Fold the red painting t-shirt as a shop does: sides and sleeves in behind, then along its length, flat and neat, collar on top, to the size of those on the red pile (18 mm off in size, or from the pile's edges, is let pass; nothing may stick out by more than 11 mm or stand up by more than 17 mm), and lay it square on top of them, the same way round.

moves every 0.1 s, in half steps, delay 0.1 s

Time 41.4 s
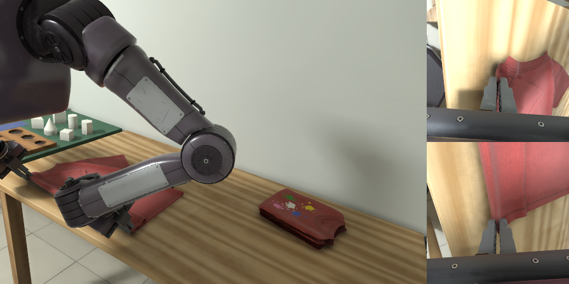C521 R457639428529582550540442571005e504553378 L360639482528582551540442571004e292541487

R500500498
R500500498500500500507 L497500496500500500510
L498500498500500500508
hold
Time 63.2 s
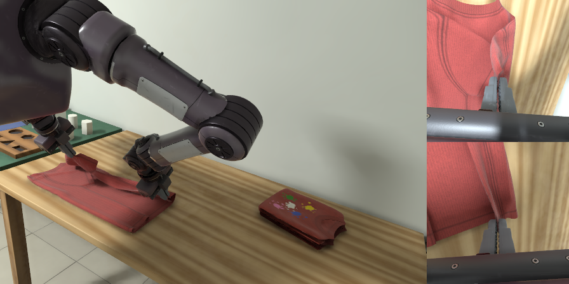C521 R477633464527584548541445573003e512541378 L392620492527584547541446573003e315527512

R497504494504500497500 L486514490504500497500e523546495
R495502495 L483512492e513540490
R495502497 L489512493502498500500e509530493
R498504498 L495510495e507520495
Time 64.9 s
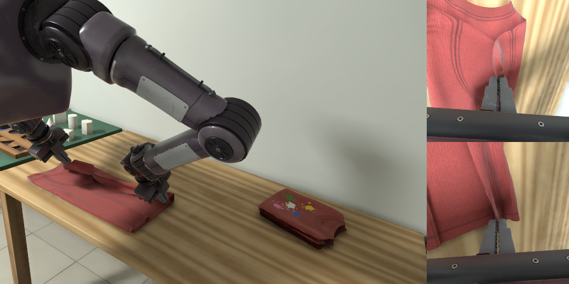C521 R476634463528582550540443572003e511542378 L390625489528582550539443572002e323537512

R494500489 L495506493e501514494
R494500487 L495508491e503516493
R492500487 L494508489e505518493
R492502487 L494508489e505518493
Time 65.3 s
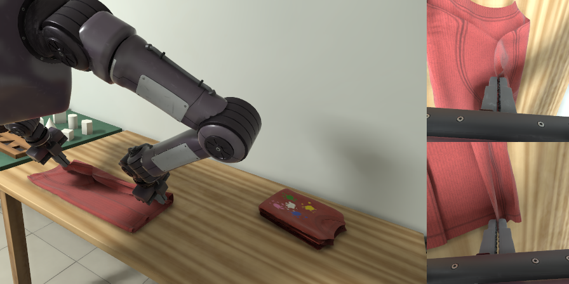C521 R475634461528582550540443572003e511541378 L389627488528582550539443572002e323540511

R492502487 L495510491e505516493
R492500487 L495512491502502500500e501516494
R494502487 L495512491e499516492
R494504487 L495512493e497514490
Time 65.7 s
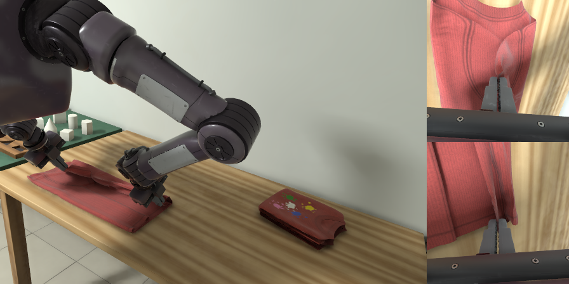C521 R474635458528582550540443572003e511542377 L388629486529582550540443571002e325544510

R494504489 L495512493e492512489
R492504489 L495514493e490512489
R492504489 L495514493e488514488
R495504491 L497514494e488512488
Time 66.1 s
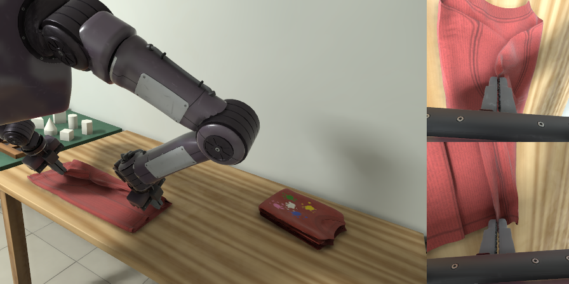C521 R473636456528582550540443572003e511542377 L387633485529582550540442571002e324547507

R495504493 L497514494e488510488
R495504493502500500500 L497512496e486510488
R495504493 L497510496e486508490
L497506496e489506491
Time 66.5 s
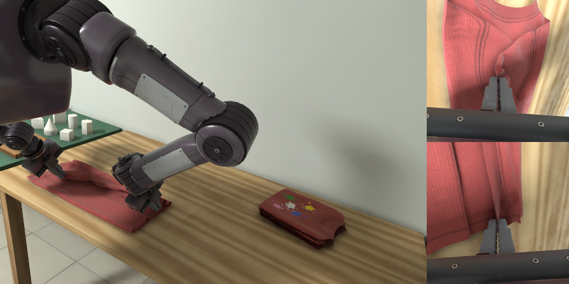C521 R472637454528582550540442571003e510543377 L387636484529582550540442571002e321550505

L498502498e493502495
Le496500499
L500500498
hold
R500498498500500500512 L500498498500500502513
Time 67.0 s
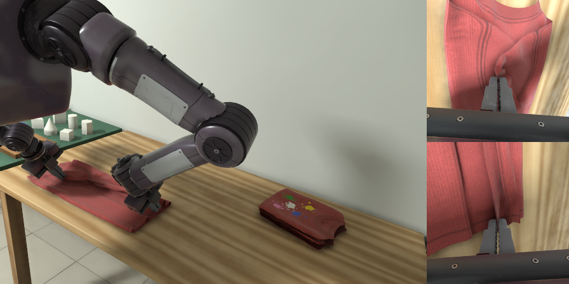C521 R472638454528582550540442571003e510543377 L387636484529582550540442571002e320551503

hold
R498498498500500500517 L500496498500500500518e489502491
R498496498 Le482502488
R498496498 L498496498
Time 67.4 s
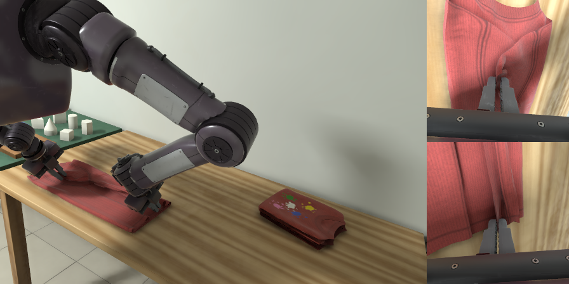C521 R472637454528582550540442571005e510543377 L387636484528582550540443571014e319551503

hold
L498498498e493504495
R497498496 L495498495e493508491
R495498493 L492498487e494510489
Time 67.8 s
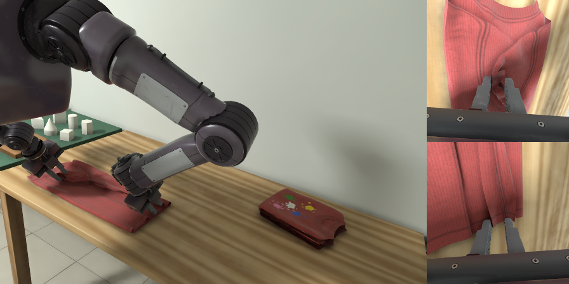C521 R472637454528582550540442571020e510543377 L387636484528582550540443571020e317552502

R492498487 L492498483e498512488
R492498485 L489498479e500516486
R490496483 L489496477e498518484
R490494483 L489496477e493520481
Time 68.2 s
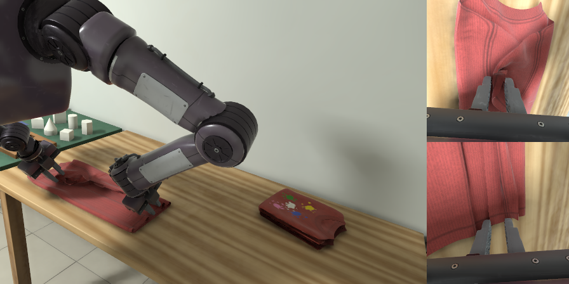C521 R471637452528582550540442571020e510543377 L385636481528582550540443571020e317554499

R490492483 L489494477e479520469
R492492483 L487492478e466518458
R492490485 L487490480e459516453
R492490487 L490488483e459512455
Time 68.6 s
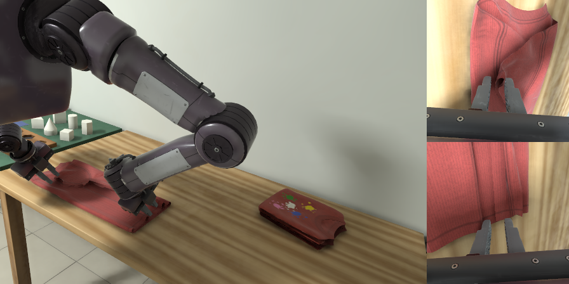C521 R469635449528582550540442571020e510543376 L383634476528582550541443572020e312559492

R494488489 L492488487e462506457
R495486491 L492486489e466502460
R495484493 L494484489e471502464
R495482495 L495482491e473500467
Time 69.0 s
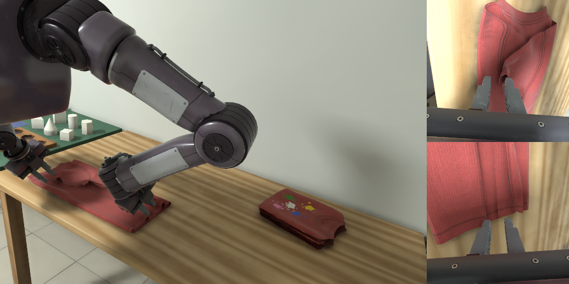C521 R468633446528582550540442571020e510542375 L381632473528582550540443572020e304560482

R497480494 L495482493e475500469
R497480496 L497480494e478500471
R498480498 L497480496e482498474
R500484498 L498484498e485498480
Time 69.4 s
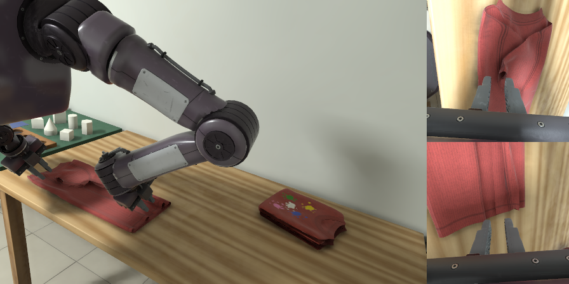C521 R467629445528582550540442571020e510541374 L380628472528582550540443571020e299560475

R500488498 L500488500e490500485
R500490500 L500490500e492500489
R498494500
hold
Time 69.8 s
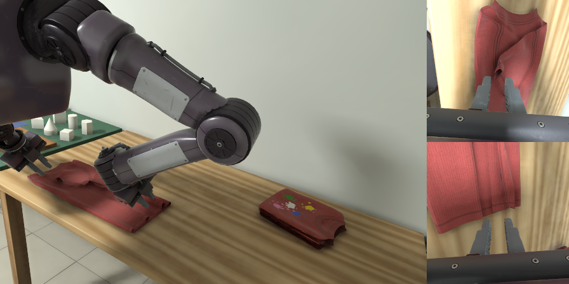C521 R467626445528582550540442571020e511540373 L380625472528582550540443571020e296560471

hold
hold
L501496496498502498503
L505494491494504499510e488488500
